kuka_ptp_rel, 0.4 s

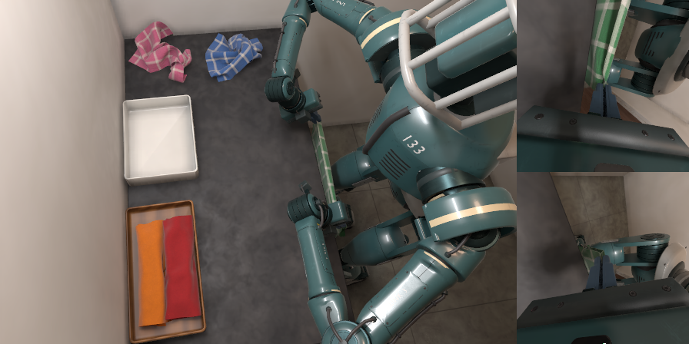R joints 59 63 -87 129 99 -95 157, 183 -227 56, -62 0 -79, -79 0 62, 2. L joints 74 36 -104 123 -76 80 -6, 187 100 52, -60 -1 -80, -80 0 60, 2. Torso joints 325. Camera 511 372 1063, -12 -40 -91, -99 15 6

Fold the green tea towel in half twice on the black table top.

R: PTP_REL {A1 0.27, A2 -2.26, A3 0.39, A4 -5.16, A5 -0.88, A6 -0.19, A7 -3.03}
R: GRIP(0.0)
L: PTP_REL {A1 -0.08, A2 -0.64, A3 0.23, A4 -4.93, A5 -0.29, A6 1.00, A7 -4.02}
L: GRIP(0.0)
